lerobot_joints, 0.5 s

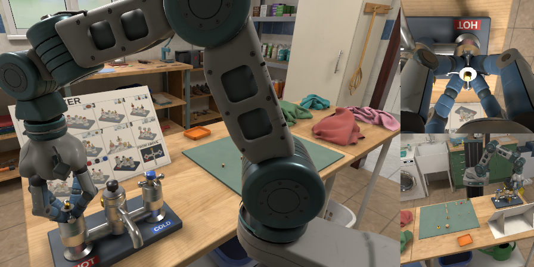R joints -42 -21 18 99 0 63 -1, 358 455 143, 0 0 -100, 44 90 0, 19, tips 0 -19 157, 20 0 157, 0 20 157, -18 0 157. Torso joints 571. Base. Camera -80 326 478, 87 -28 -41, -30 -95 2
{"j1.pos": -41.7, "j2.pos": -21.4, "j3.pos": 17.7, "j4.pos": 99.0, "j5.pos": -0.3, "j6.pos": 63.3, "j7.pos": -0.8, "grip.pos": 12, "thumb_x.pos": 0.0, "thumb_y.pos": -18.7, "thumb_z.pos": 156.5, "index_x.pos": 19.7, "index_y.pos": 0.0, "index_z.pos": 156.9, "middle_x.pos": 0.0, "middle_y.pos": 19.7, "middle_z.pos": 156.9, "ring_x.pos": -18.4, "ring_y.pos": 0.0, "ring_z.pos": 157.2, "t1.pos": 570.6, "forward.pos": 0.0, "left.pos": 0.0, "turn_left.pos": 0.0}

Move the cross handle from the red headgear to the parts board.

{"j1.pos": -39.6, "j2.pos": -20.4, "j3.pos": 12.6, "j4.pos": 95.0, "j5.pos": -0.6, "j6.pos": 72.3, "j7.pos": -3.6, "grip.pos": 3, "thumb_x.pos": 0.0, "thumb_y.pos": -11.5, "thumb_z.pos": 154.1, "index_x.pos": 7.7, "index_y.pos": 0.0, "index_z.pos": 150.7, "middle_x.pos": 0.0, "middle_y.pos": 7.7, "middle_z.pos": 150.9, "ring_x.pos": -5.5, "ring_y.pos": 0.0, "ring_z.pos": 150.8, "t1.pos": 570.6, "forward.pos": 0.0, "left.pos": 0.0, "turn_left.pos": 0.0}
